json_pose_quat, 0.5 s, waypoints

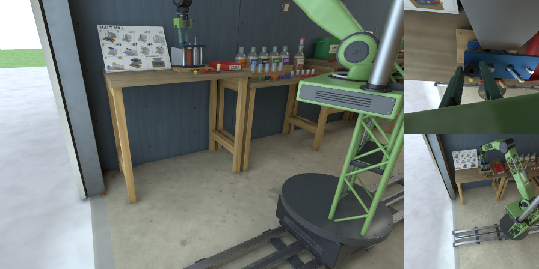R 986 125 967, 0 0 -100, 0 -100 0, 33. Base. Camera -192 1126 1018, 65 -65 -40, -70 -71 1
{"arm": {"position": [0.986, 0.125, 0.967], "rotation": [0.000, 1.000, 0.000, -0.001], "gripper": 0.033}, "base": [0.000, 0.000, 0.000]}

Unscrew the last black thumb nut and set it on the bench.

{"arm": {"position": [0.986, 0.124, 0.967], "rotation": [0.000, 0.921, -0.389, -0.001]}}
